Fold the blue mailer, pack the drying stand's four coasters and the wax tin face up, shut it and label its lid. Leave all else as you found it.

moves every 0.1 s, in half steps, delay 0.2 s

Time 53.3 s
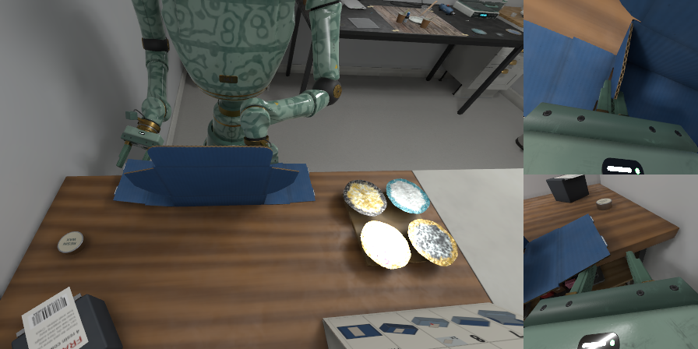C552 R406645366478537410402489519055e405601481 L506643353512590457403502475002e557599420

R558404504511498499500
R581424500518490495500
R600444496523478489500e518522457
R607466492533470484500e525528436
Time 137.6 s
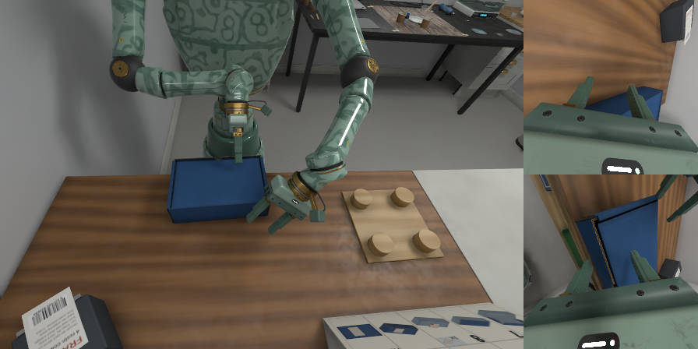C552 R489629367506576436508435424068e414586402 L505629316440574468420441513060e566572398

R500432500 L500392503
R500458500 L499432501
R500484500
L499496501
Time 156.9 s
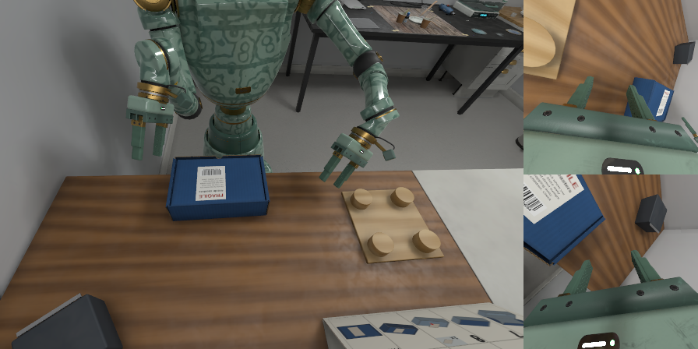C552 R437605344487577437483436425070e443622419 L554626348454574451420441485060e593588446

R499500501
hold
hold
hold
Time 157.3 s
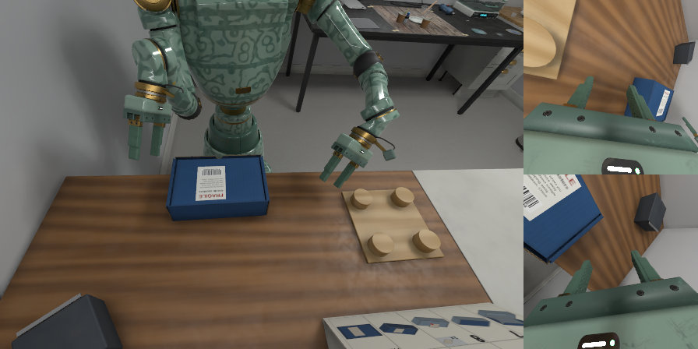C552 R436605344486577437483436425070e443622419 L554626348454574451420441485060e593588446

hold
hold
hold
hold
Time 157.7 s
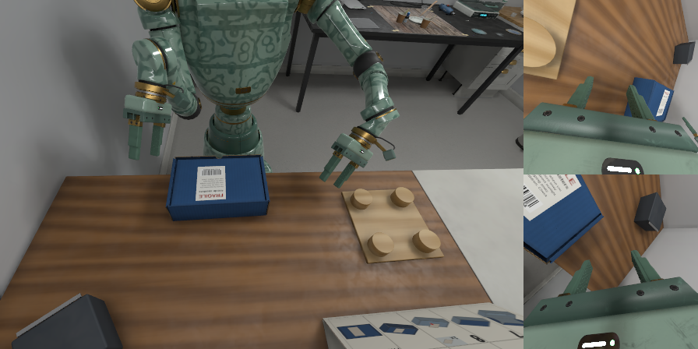C552 R436605344486577437483436425070e443622419 L554626348454574451420441485060e593588446

hold
hold
hold
hold
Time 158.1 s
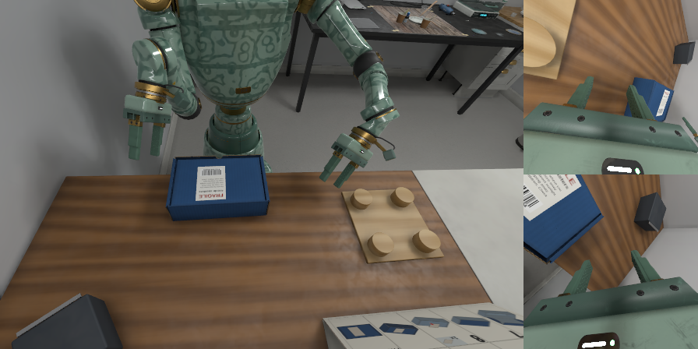C552 R436605344486577437484436425070e443622419 L554626348454574451420441485060e593588446

done
